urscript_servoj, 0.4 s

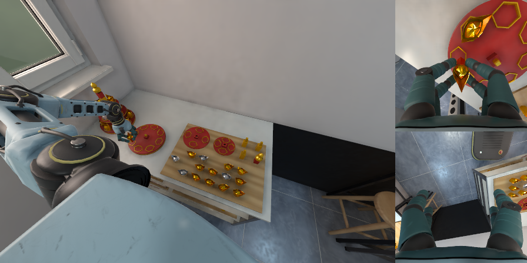R joints 140 103 -116 134 -80 113 126, 299 -368 1121, 0 0 -100, 0 100 0, 112, tips 19 -66 131, 19 66 131, -19 66 131, -19 -66 131. L joints 64 103 -108 86 -79 48 -49, 240 618 836, 0 -1 -100, 89 -46 1, 15, tips 19 15 131, 19 -16 131, -19 -15 131, -19 16 131. Torso joints 762. Base. Head 36 52. Camera 112 45 1455, 50 36 -79, 59 -81 0
servoj([2.4478, 1.7934, -2.0224, 2.3420, -1.4014, 1.9772, 2.1981]) # right
rq_move(0) # right
set_thumb([0.019, -0.066, 0.131]) # right
set_index([0.019, 0.066, 0.131]) # right
set_middle([-0.019, 0.066, 0.131]) # right
set_ring([-0.019, -0.066, 0.131]) # right
servoj([1.1159, 1.7932, -1.8762, 1.5082, -1.3721, 0.8343, -0.8605]) # left
rq_move(222) # left
set_thumb([0.019, 0.015, 0.131]) # left
set_index([0.019, -0.016, 0.131]) # left
set_middle([-0.019, -0.015, 0.131]) # left
set_ring([-0.019, 0.016, 0.131]) # left
set_torso([0.762])
set_base([0.000, 0.000, 0.0000])
set_head([0.6266, 0.9071])

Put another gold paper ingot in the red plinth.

servoj([2.4474, 1.7921, -2.0225, 2.3428, -1.4012, 1.9770, 2.1998]) # right
servoj([1.1003, 1.7398, -1.9227, 1.4271, -1.3158, 0.7785, -0.9497]) # left
rq_move(228) # left
set_thumb([0.019, 0.014, 0.130]) # left
set_index([0.019, -0.014, 0.130]) # left
set_middle([-0.019, -0.014, 0.130]) # left
set_ring([-0.019, 0.014, 0.130]) # left
set_base([0.000, 0.000, -0.0002])
set_head([0.6256, 0.9076])
